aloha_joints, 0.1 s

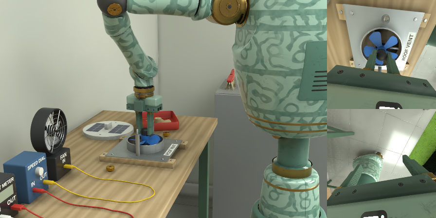R joints 7 -2 12 94 135 122 126, 372 -294 -9, 0 0 -100, 0 -100 0, 110. L joints 3 99 -55 125 72 -48 -162, 196 445 84, 0 0 -100, -63 -78 0, 26. Torso joints 473. Base. Camera -1179 735 545, 93 -24 -27, -25 -97 -1
[0.044, 1.721, -0.962, 2.183, 1.252, -0.845, -2.820, 0.24, 0.124, -0.039, 0.205, 1.643, 2.352, 2.130, 2.198, 1.00, 0.473, 0.000, 0.000, 0.000]

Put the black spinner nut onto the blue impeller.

[0.043, 1.719, -0.959, 2.184, 1.251, -0.847, -2.834, 0.00, 0.125, -0.039, 0.204, 1.644, 2.351, 2.132, 2.198, 1.00, 0.473, 0.000, 0.000, 0.000]
